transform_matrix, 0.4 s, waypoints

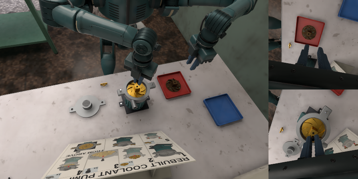R 477 31 196, 0 0 -100, 53 85 0, 9. L 408 269 216, 0 0 -100, 97 22 0, 24. Base. Camera 808 -43 705, -49 9 -86, 6 100 7
right matrix: -0.847 0.531 -0.002 0.477 0.531 0.847 -0.004 0.031 -0.001 -0.004 -1.000 0.196; gripper: 0.009
left matrix: -0.223 0.975 -0.004 0.408 0.975 0.223 0.003 0.269 0.004 -0.003 -1.000 0.216; gripper: 0.024
base: 0.000 0.000 0.000

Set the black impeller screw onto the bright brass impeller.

right matrix: -0.846 0.533 -0.004 0.477 0.533 0.846 -0.002 0.031 0.002 -0.004 -1.000 0.179; gripper: 0.007
left matrix: -0.226 0.974 -0.005 0.409 0.974 0.226 0.004 0.269 0.005 -0.004 -1.000 0.216
